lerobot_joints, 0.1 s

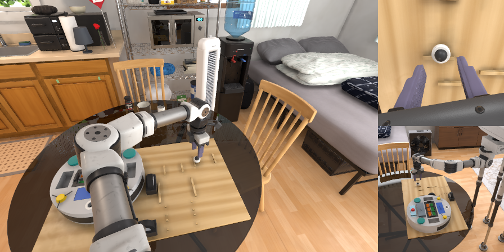R joints -14 97 101 85 82 80 15, 749 -272 87, 0 0 -100, -100 -8 0, 44. Torso joints 591. Base. Camera 250 -32 655, 73 -30 -61, -37 -93 0
{"j1.pos": -13.7, "j2.pos": 96.9, "j3.pos": 100.7, "j4.pos": 85.4, "j5.pos": 82.2, "j6.pos": 79.8, "j7.pos": 15.3, "grip.pos": 40, "t1.pos": 590.8, "forward.pos": 0.0, "left.pos": 0.0, "turn_left.pos": 0.0}

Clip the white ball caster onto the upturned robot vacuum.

{"j1.pos": -13.5, "j2.pos": 95.7, "j3.pos": 101.8, "j4.pos": 85.2, "j5.pos": 83.2, "j6.pos": 78.7, "j7.pos": 15.2, "grip.pos": 40, "t1.pos": 590.8, "forward.pos": 0.0, "left.pos": 0.0, "turn_left.pos": 0.0}
